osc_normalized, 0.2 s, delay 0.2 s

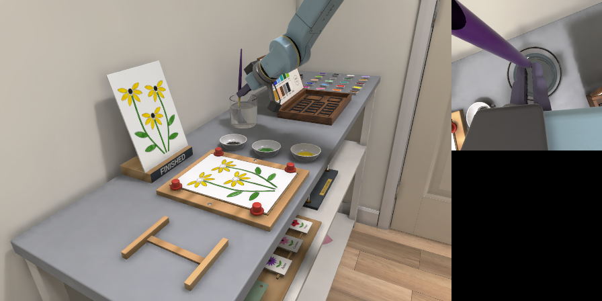R 735 -127 98, 76 -14 -63, -17 -99 1, 7. Camera 304 664 355, 48 -76 -44, -86 -51 -5

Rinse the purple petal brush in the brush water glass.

[-0.038, -0.110, 0.002, 0.000, 0.000, 0.000, 1.00]
